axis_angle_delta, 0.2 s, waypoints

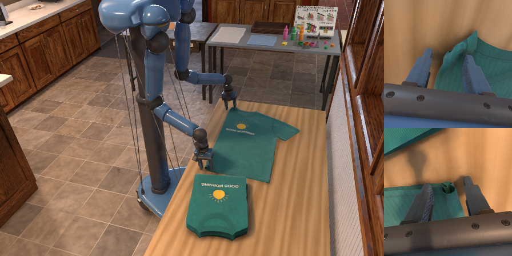R 328 -292 828, 15 0 -99, -99 1 -15, 50. L 335 346 828, 15 -1 -99, 99 -2 15, 50. Base. Camera 686 -1541 2034, -27 77 -58, 95 30 -4

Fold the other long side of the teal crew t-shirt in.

right position: -1.0 -0.1 0.9; rotation: 0.06 1.00 0.00 2.2; gripper: 6.0
left position: -1.0 -0.1 0.9; rotation: 0.06 1.00 0.00 2.2; gripper: 6.0
base: 0.0 0.0 0.0
